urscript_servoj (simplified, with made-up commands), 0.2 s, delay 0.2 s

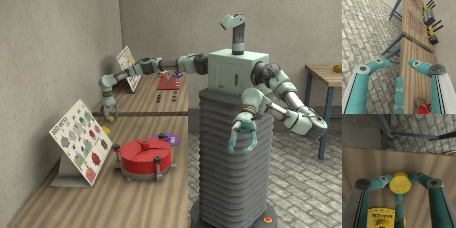R joints 66 77 -85 51 123 -86 -108, 368 -717 18, 0 0 -100, -26 97 0, 41, tips 0 -26 146, 27 15 146, -25 15 146. L joints 47 55 -34 128 68 -116 -98, 562 357 235, 79 21 -58, 61 -11 79, 48, tips 0 32 147, 28 -16 147, -28 -15 147. Torso joints 374. Base. Camera 1579 995 844, -67 -65 -37, -69 73 -3
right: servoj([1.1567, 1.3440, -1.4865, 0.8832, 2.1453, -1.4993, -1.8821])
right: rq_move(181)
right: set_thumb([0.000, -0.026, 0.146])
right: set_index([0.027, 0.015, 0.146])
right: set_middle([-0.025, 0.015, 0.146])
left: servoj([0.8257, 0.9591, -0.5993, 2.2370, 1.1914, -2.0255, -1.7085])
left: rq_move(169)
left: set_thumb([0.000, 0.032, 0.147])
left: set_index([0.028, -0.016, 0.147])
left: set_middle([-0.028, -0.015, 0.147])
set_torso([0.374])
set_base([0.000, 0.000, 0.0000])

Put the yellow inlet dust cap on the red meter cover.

right: servoj([1.3080, 1.4143, -1.4392, 1.1388, 2.1184, -1.7231, -1.6386])
right: rq_move(208)
right: set_thumb([0.000, 0.004, 0.129])
right: set_index([-0.012, -0.008, 0.119])
right: set_middle([0.012, -0.007, 0.119])
left: servoj([0.8249, 0.9599, -0.5987, 2.2367, 1.1908, -2.0236, -1.7095])
left: rq_move(168)
left: set_middle([-0.029, -0.015, 0.147])
